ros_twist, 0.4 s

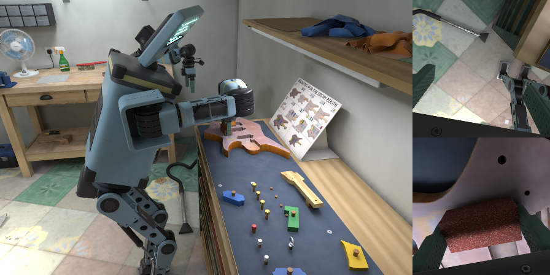R 454 53 73, 1 0 -100, 11 99 0, 79. L 373 417 190, 1 0 -100, -2 -100 0, 110. Base. Camera -54 -1164 711, 28 84 -46, 95 -32 -2

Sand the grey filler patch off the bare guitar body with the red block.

right_twist: {linear: {x: -0.015, y: -0.062, z: 0.000}, angular: {x: 0.00, y: 0.00, z: 0.00}}
right_gripper: {position: 0.069}
left_twist: {linear: {x: 0.000, y: 0.000, z: 0.000}, angular: {x: 0.00, y: 0.00, z: 0.00}}
left_gripper: {position: 0.110}
cmd_vel: {linear: {x: 0.000, y: -0.001}, angular: {z: -0.002}}
